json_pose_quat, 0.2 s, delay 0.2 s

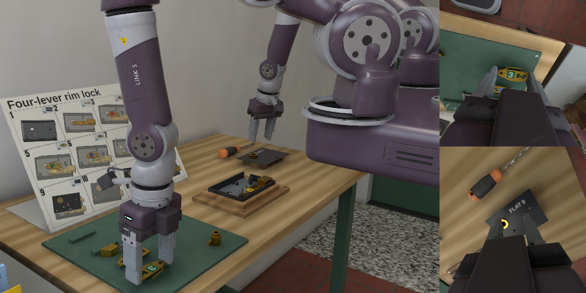R 514 -308 75, 21 -10 -97, -43 -90 1, 46. L 309 360 29, 7 0 -100, -2 100 -1, 65. Base. Camera -158 789 424, 58 -76 -29, -79 -61 1
{"right": {"position": [0.514, -0.308, 0.075], "rotation": [0.029, 0.969, -0.218, 0.113], "gripper": 0.046}, "left": {"position": [0.309, 0.360, 0.029], "rotation": [0.037, -0.010, 0.999, -0.002], "gripper": 0.065}, "base": [0.000, 0.000, 0.000]}

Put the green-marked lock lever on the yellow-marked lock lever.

{"right": {"position": [0.514, -0.309, 0.075]}, "left": {"position": [0.318, 0.342, 0.068], "rotation": [0.050, 0.056, 0.997, 0.010], "gripper": 0.055}}
